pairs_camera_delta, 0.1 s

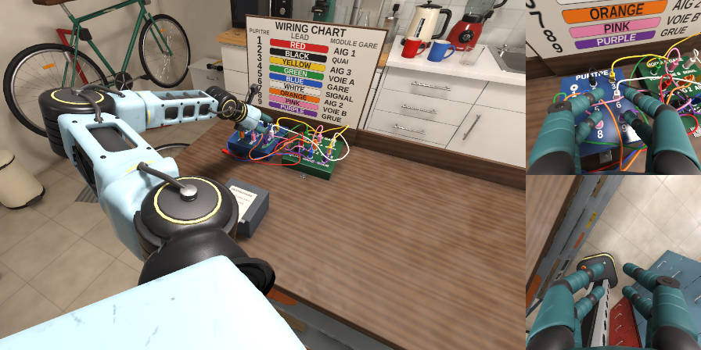R 430 386 84, 0 72 69, 18 68 -71, 25, tips 19 -20 131, 19 20 131, -19 20 131, -19 -20 131. L -2 -170 797, 48 5 88, 77 45 -45, 24, tips 19 21 131, 19 -20 131, -19 -23 132, -19 23 131. Base. Head 66 44. Camera 534, 0 -72 -69

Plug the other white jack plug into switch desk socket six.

R: position x=+0 y=+0 z=+0 grip=-1 thumb thumb_x=+0 thumb_y=+0 thumb_z=+0 index index_x=+0 index_y=+1 index_z=+0 middle middle_x=+0 middle_y=+0 middle_z=+0 ring ring_x=+0 ring_y=+0 ring_z=+0 | L: position x=-38 y=-8 z=-25 rotation rx=-8.0 ry=+4.6 rz=+16.2 grip=-1 thumb thumb_x=+0 thumb_y=-1 thumb_z=+0 index index_x=+0 index_y=+0 index_z=+0 middle middle_x=+0 middle_y=+3 middle_z=-1 ring ring_x=+0 ring_y=-3 ring_z=+0 | base forward=+0 left=+0 turn_left=+0.0 | head pan=-0.1 tilt=+0.0
